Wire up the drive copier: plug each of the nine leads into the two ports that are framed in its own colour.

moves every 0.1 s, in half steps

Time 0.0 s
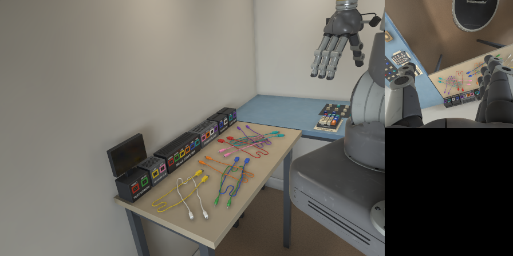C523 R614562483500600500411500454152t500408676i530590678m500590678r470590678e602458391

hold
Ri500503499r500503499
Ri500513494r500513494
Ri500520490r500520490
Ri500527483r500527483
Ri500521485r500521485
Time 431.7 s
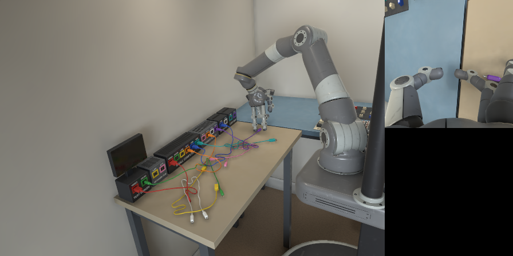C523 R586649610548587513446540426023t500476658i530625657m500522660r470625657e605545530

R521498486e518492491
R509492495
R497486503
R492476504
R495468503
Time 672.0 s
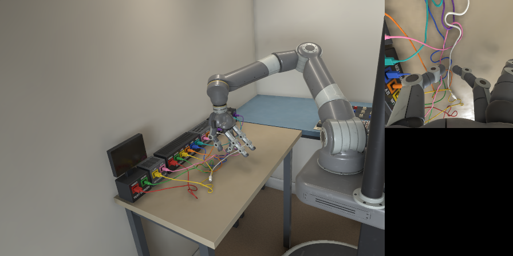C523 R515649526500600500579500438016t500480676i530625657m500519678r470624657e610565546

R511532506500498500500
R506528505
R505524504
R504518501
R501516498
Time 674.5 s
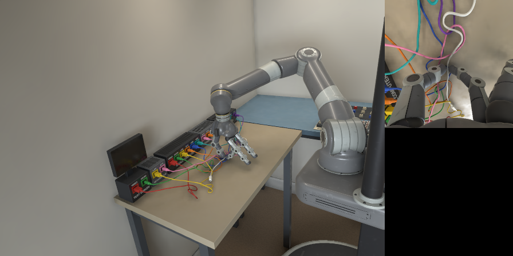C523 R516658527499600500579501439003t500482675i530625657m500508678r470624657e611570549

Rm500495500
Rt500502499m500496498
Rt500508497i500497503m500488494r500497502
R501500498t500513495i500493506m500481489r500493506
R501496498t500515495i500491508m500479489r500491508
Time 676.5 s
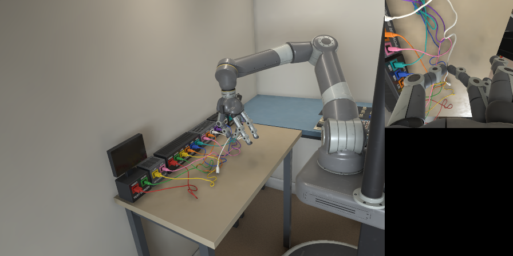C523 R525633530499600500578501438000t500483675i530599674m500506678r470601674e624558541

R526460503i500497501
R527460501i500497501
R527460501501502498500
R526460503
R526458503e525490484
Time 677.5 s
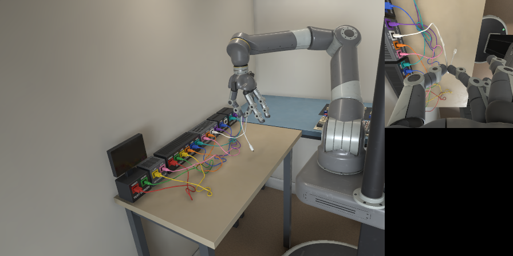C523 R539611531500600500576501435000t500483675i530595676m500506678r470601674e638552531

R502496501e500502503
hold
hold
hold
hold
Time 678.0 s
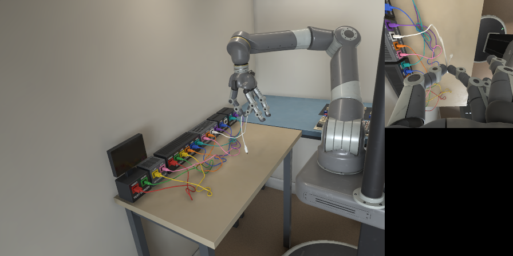C523 R540611531500600500576500435000t500483675i530595676m500506678r470601674e638552531

hold
hold
hold
hold
hold
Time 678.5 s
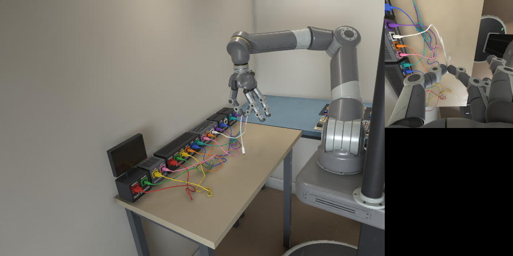C523 R540611531500600500576500435000t500483675i530595676m500506678r470601674e638552531

hold
hold
hold
hold
hold
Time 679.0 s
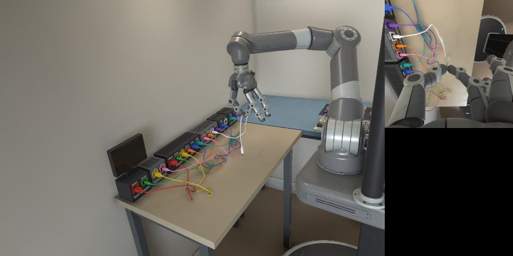C523 R540611531500600500576500435000t500483675i530595676m500506678r470601674e638552531

hold
hold
hold
hold
R511514499500502500500
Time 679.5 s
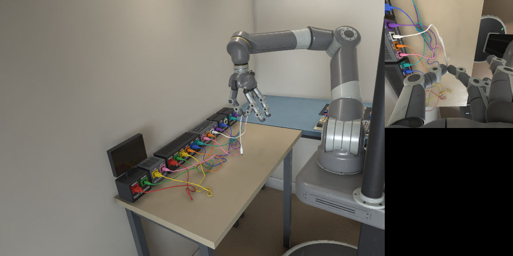C523 R540611531500600500576500435000t500483675i530595676m500506678r470601674e638552531

R522530498500506500500
R530540498500510500500
R533544501500512500500
R536546503500510500500
R538546507500510500500
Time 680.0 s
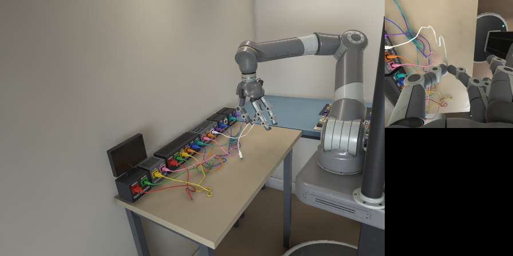C523 R548622532500600500570500429000t500483675i530595676m500506678r470601674e646557532

R538544513500512500500e537528502
R539544519500510500500
R539544521500510500500
R539542521500510500500
R538540523500510500500
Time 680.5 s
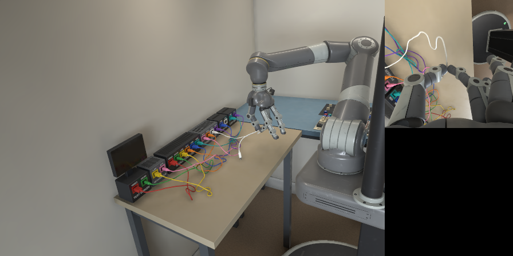C523 R559634537499600500562500422000t500483675i530595676m500506678r470601674e658564531

R538540523501508498500
R535538520501508498500e528522494
R532538521500508500500
R528536520500506500500
R526532519501506498500
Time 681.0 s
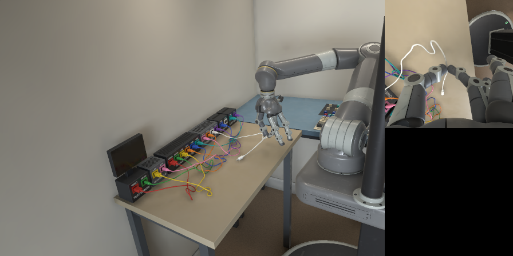C523 R568645543499600500556500417000t500483675i530595676m500506678r470601674e666570529

R526530519501506498500
R525532520500506500500
R523532519500506500500
R525532517500506500500
R523528516500506500500e517516495
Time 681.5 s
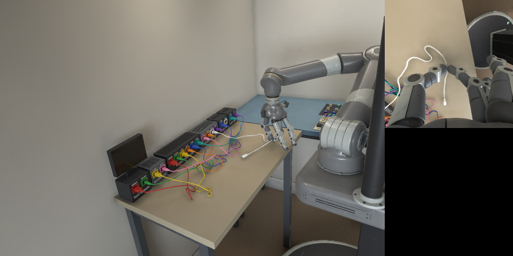C523 R575654548500600500551500414000t500483675i530595676m500506678r470601674e671574527

R519522515e511514499
R511514509501502498500e506508499
Re500502500
hold
hold
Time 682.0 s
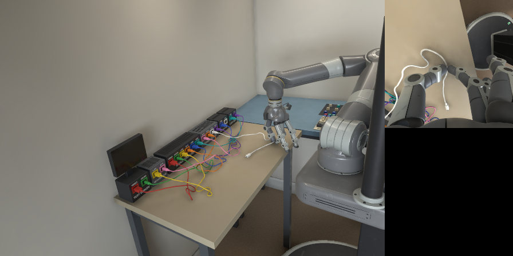C523 R578657550500600500549500413000t500483675i530595676m500506678r470601674e673576526

hold
Rt500512495i500503499m500481490r500503498
R500500500500502500500t500504498i500514493m500494495r500513491
Rt500496500i500524486m500510499r500521485
R500498500500500500500t500493501i500522485m500515500r500519486
Rt500492501i500516488m500515501r500512491
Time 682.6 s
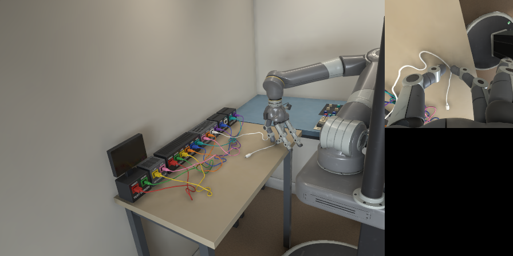C523 R578657550500600500549500413013t500480675i530618663m500516677r470618662e673576526

R500498500t500495501i500508493m500509501r500506494
R500488500t500498500i500505496m500503500r500505495
R498476499i500504496
R491474495500498500500i500502498m500499500
R480478489500496500500
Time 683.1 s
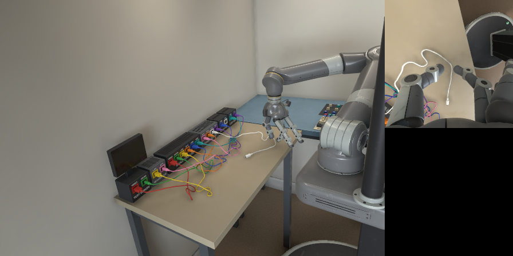C523 R576653549500600500550500413021t500477676i530624657m500521678r470624657e672573526

R465486480500492500500
R451494471500490500500e465498531
R438498463500488500500e453502542
R429500458499486502500
R424498454499486502500
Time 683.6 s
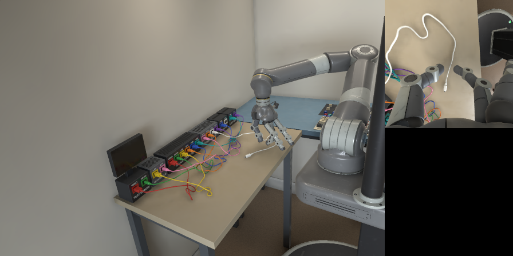C523 R560651540500600500559500419021t500477676i530625657m500521678r470624657e660572534

R423498456500486500500e424496544
R427498457500486500500e425498539
R432500460499486502500e431498532
R448498469499490502500e448500523
R465498480499492502500
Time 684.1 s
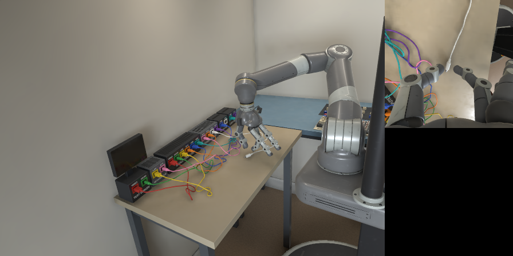C523 R542651529501600500568499427021t500477676i530625657m500521678r470624657e640570544

R483500489
hold
hold
hold
hold
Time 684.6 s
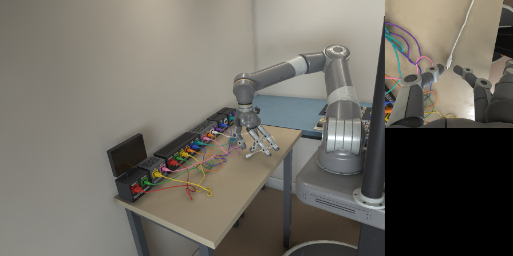C523 R541651528500600500569500428021t500477676i530625657m500521678r470624657e638571545

R503508503500512500500
R505516504500524500500
R506524502500528500500
R506528502500526500500
R503526503500516500500
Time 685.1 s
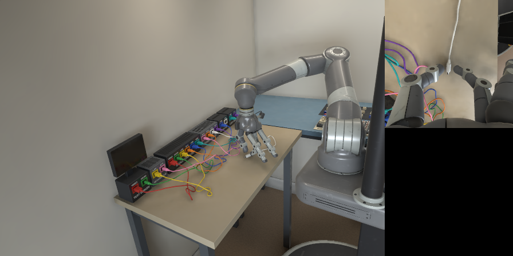C523 R542656529500600499552499415021t500477676i530625657m500521678r470624657e639572546

R502524501e501516508
R501514498e498512506
Re500504503
hold
R500504500t500500501
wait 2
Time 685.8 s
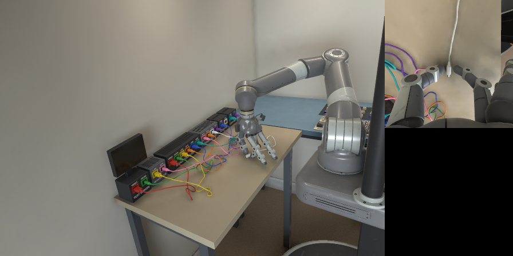C523 R542658529500600500551500414020t500477676i530625657m500521678r470624657e639574547

R500504500500500500500t500504500m500495500
Rt500504500
Rt500504500m500495500
Rt500504500m500495500
Rt500504500m500495500
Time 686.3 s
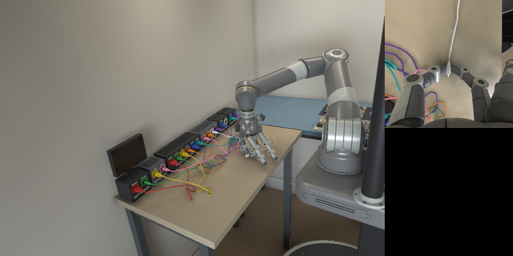C523 R542658529499600500551501414010t500481676i530625657m500515678r470624657e639574547

Rt500504500m500495500
Rt500504499i500499501m500494498r500500501
R501504498t500513494i500495505m500480490r500496503
Rt500522489i500493506m500467481r500493506
Rt500525487i500492506m500464478r500493506
Ri500491507r500492506
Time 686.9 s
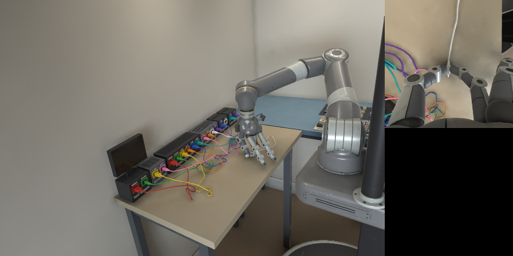C523 R542659529500600500551500414005t500483675i530616665m500512677r470619662e639574547

Ri500494504m500465479r500492506
R501500498i500497502r500492505
R502486501498502499500r500492505
R502472510500506500500i500502499r500492505
R504464527500518500500r500492505
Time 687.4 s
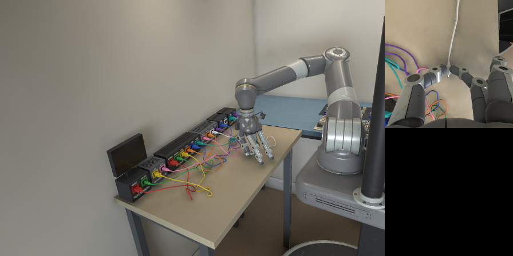C523 R543656530500600500549500413005t500484675i530606672m500512677r470607670e640573546

R507462542500528500500r500492505
R510464554500534500500r500491504e516490487
R512464561500540500500e516490487
R510464564500542500500e510486488
R511464566501542498500e506486489
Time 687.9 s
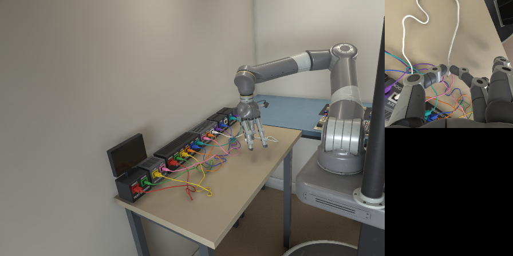C523 R545645545500600500517500401005t500484675i530608670m500512677r470595675e644569542

R510468570498544499500
R505472576497544500500
R498482588494544501500
R492496599489544501500e474516520
R485508608486542504500e466534532
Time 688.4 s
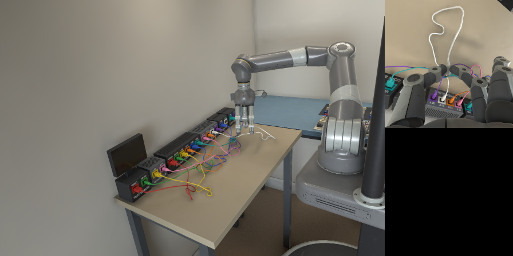C523 R546639568498600494474493404005t500484675i530608670m500512677r470595675e641569543

R481516610485540506500e461540535
R480518602487536507500e461540533
R481518590488532508500e462538528
R475520575492522507500e460534524
R468522559496514505500e457530522
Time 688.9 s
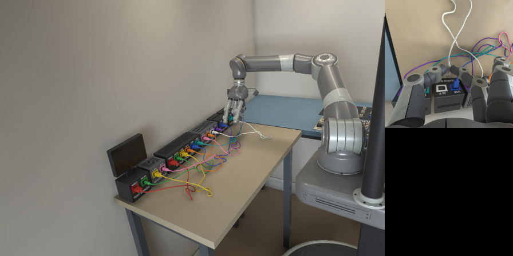C523 R540644595488598481446478419005t500484675i530608670m500512677r470595675e629580552

R467522538e462522515
R475518521e474516510
R485508509
hold
hold
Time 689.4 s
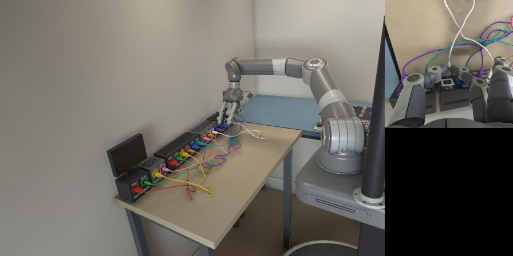C523 R535647601487597481444477420005t500484675i530608670m500512677r470595675e622583554

hold
Ri500506496r500507497
Ri500507495r500515492
Ri500507495r500515491
Ri500506495r500515491
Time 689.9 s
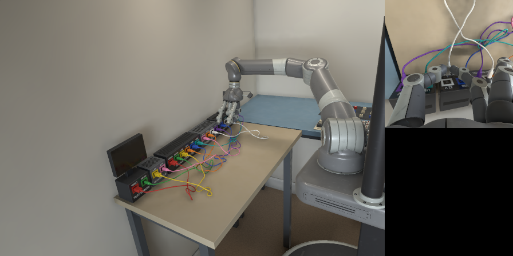C523 R535647601487597482444478420005t500484675i530614666m500512677r470608669e623583554

Ri500505495r500514490
Ri500505495r500511492
Rr500510492
Ri500506495
hold
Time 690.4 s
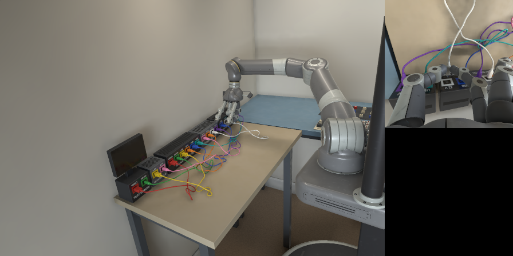C523 R535647601487597482444478420005t500484675i530615665m500512677r470626656e623583554

hold
R496500505500502500500
R491498508
R488498508500502500500
R489500507
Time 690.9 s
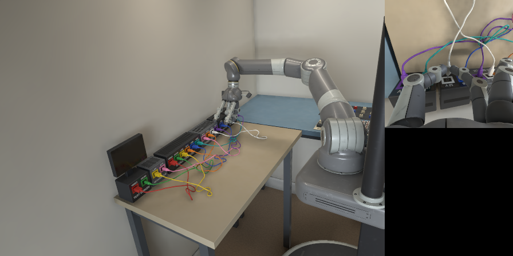C523 R533647602487597482443477421005t500484675i530617664m500512677r470627655e621583554

R495500506
hold
hold
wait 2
R497500500
hold
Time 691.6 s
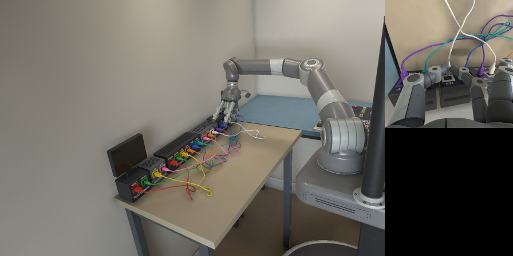C523 R532647603486597482443477421005t500484675i530617664m500512677r470627655e619583555

R496502502
R496500502502500501500
hold
hold
hold
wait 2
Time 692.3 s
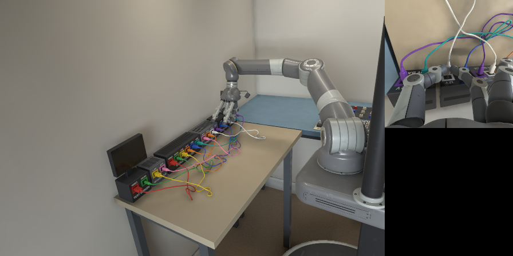C523 R531647603486597483443478421005t500484675i530617664m500512677r470627655e619584555

R497500503
R496500505498498499500
hold
R497500503500500500500
hold
